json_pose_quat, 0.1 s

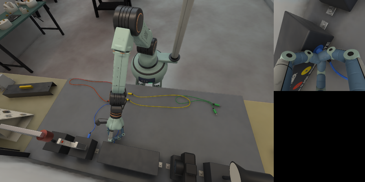R 590 -101 49, 70 -5 -71, -71 5 -70, 0, tips 0 -3 129, 9 0 130, -3 6 129. Base. Camera 682 114 753, -51 -18 -84, -18 98 -9
{"arm": {"position": [0.590, -0.101, 0.049], "rotation": [0.258, -0.630, 0.677, -0.279], "gripper": 0.000, "thumb": [0.000, -0.003, 0.129], "index": [0.009, 0.000, 0.130], "middle": [-0.003, 0.006, 0.129]}, "base": [0.000, 0.000, 0.000]}

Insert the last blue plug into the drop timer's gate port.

{"arm": {"position": [0.592, -0.102, 0.047], "rotation": [0.256, -0.631, 0.678, -0.276], "gripper": 0.009, "thumb": [0.000, -0.019, 0.131], "index": [0.015, 0.009, 0.130], "middle": [-0.012, 0.011, 0.129]}}
